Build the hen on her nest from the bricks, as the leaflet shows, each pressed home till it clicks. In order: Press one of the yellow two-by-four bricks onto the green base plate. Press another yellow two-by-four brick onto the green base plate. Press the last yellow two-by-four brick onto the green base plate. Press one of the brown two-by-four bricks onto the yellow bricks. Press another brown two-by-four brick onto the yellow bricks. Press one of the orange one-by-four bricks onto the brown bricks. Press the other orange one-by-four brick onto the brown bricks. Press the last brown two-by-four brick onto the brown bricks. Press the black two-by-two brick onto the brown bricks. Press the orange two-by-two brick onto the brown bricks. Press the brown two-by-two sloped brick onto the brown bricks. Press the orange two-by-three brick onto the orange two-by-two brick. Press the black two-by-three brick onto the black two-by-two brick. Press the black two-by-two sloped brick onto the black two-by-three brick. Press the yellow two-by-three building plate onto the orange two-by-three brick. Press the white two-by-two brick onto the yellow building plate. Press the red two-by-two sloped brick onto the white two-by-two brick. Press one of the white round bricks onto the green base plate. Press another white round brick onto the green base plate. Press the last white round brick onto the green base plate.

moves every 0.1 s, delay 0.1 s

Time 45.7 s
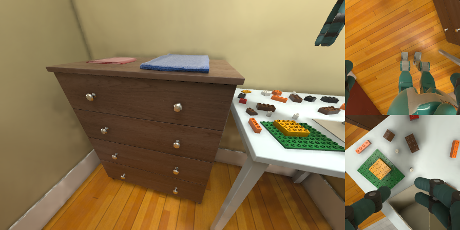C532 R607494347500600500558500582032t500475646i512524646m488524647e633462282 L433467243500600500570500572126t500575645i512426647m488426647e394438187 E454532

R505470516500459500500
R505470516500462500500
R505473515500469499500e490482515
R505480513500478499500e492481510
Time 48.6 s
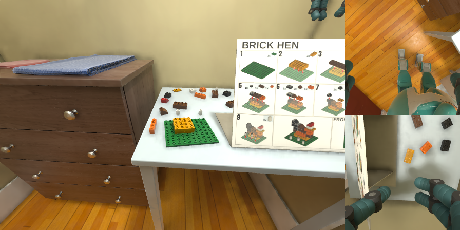C532 R610481357499600500495500600032t500475646i512524646m488524647e625453291 L433467243500600500570500572126t500575645i512426647m488426647e392438186 E454532

B485484491
B490489494
B494495497
hold
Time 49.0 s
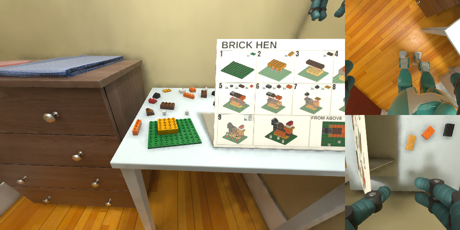C532 R610481357499600500495500600032t500475646i512524646m488524647e627453290 L433467243500600500570500572126t500575645i512426647m488426647e393438187 E454532

hold
hold
hold
hold
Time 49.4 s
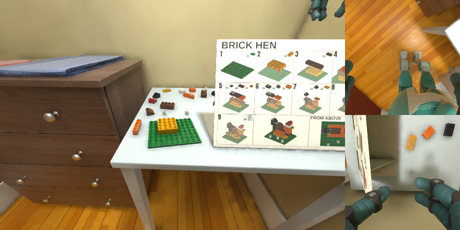C532 R610480357500600500495500600032t500475646i512524646m488524647e628453290 L433467243500600500570500572126t500575645i512426647m488426647e394438187 E454532

hold
hold
hold
hold
R498509501500504500500t500496500i500504500m500504500
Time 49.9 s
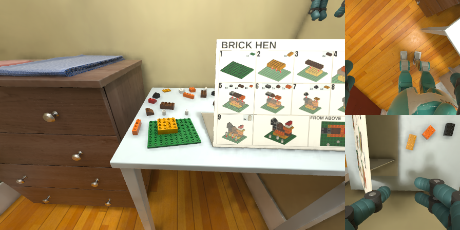C532 R610481357500600500495500600032t500475646i512524646m488524647e628453290 L433467243500600500570500572126t500575645i512426647m488426647e394438187 E454532

R495519503500510500500t500487500i500512500m500512500
R492530505500518500500t500480500i500520500m500520500
R490537506500525500500t500483500i500517500
R489540506500530500500i500511500e501515501
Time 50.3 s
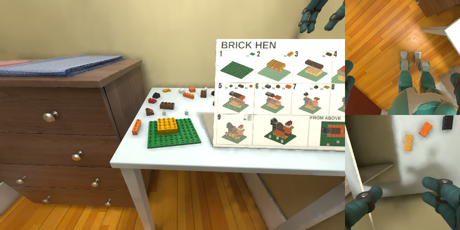C532 R607490358500600500515500599060t500460646i512538647m488538647e628454290 L433467243500600500570500572126t500575645i512426647m488426647e394438187 E454532

R489538506500531500500m500505499e500516503
R493524504500521500500
R498508501501508500500
hold
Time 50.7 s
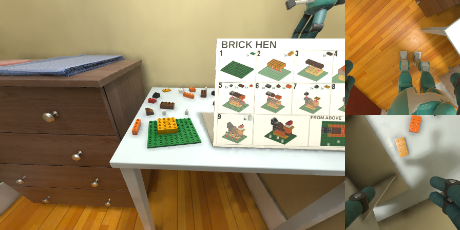C532 R603503360500600500548500588074t500454646i512545647m488545646e629459291 L433467243500600500570500572126t500575645i512426647m488426647e394438187 E454532

hold
R496516502500516500500
R492532505500532500500
R490538506500537500500
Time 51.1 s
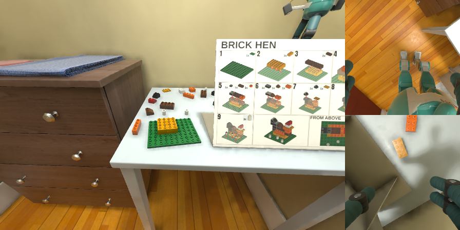C532 R602507361500600500562500579074t500454646i512545647m488546646e629460291 L433467243500600500570500572126t500575645i512426647m488426647e394438187 E454532

R489537506500538500500e497510507
R489538506500538500500e496515508
R489539506500537500500
R489541506500536500500
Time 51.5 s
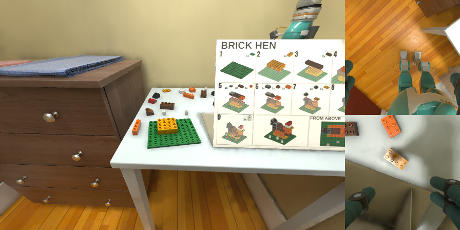C532 R598524363500600499594500534074t500454646i512545647m488546646e627464294 L433467243500600500570500572126t500575645i512426647m488426647e394438187 E454532

R489541507501535500500
R491541505501531500500
R492539504501525500500
R495531503500515500500
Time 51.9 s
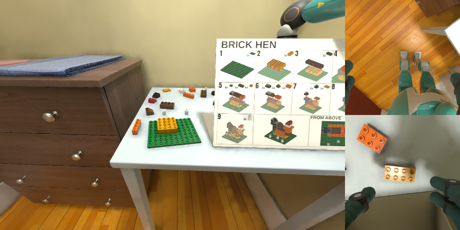C532 R594541366500600500599500486074t500454646i512545647m488546646e624467298 L433467243500600500570500572126t500575645i512426647m488426647e394438187 E454532

R497522501500507500500
R499511500
hold
hold
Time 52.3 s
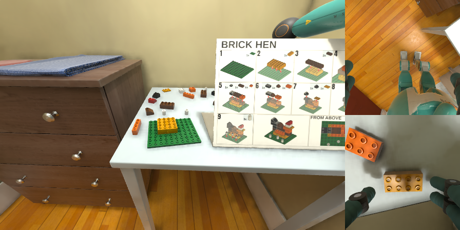C532 R592549367500600500597500476074t500454646i512545647m488546646e622470301 L433467243500600500570500572126t500575645i512426647m488426647e394438187 E454532

hold
R500500500500501500500e499495502
Re497483504
Re494474507
R501500500e492473508
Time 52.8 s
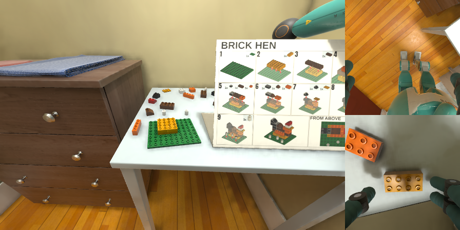C532 R592550367500600500597500475074t500454646i512545647m488546646e622467302 L433467243500600500570500572126t500575645i512426647m488426647e394438187 E454532

Re491474507
Re489475508
R500499500e489478507
Re492485505
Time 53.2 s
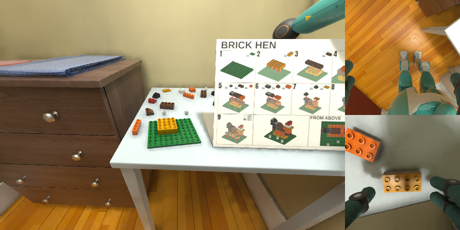C532 R593550366500600500597500475074t500454646i512545647m488546646e618456305 L433467243500600500570500572126t500575645i512426647m488426647e394438187 E454532

hold
hold
hold
R501494500e506505495
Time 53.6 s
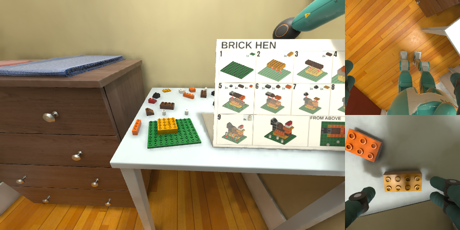C532 R592550366500600500597500475074t500454646i512545647m488546646e616452307 L433467243500600500570500572126t500575645i512426647m488426647e394438187 E454532

R501490500501501500500e510509492
R500498500e508511494
R500509499500501500500e503512499
R500509500e501508500
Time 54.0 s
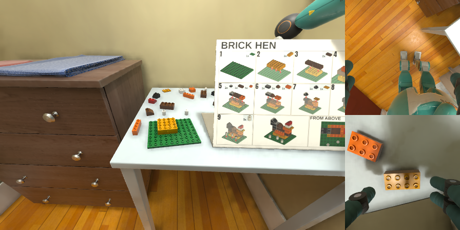C532 R593548367500600501597500474074t500454646i512545647m488546646e618455304 L433467243500600500570500572126t500575645i512426647m488426647e394438187 E454532

R500504500
hold
hold
R499508499
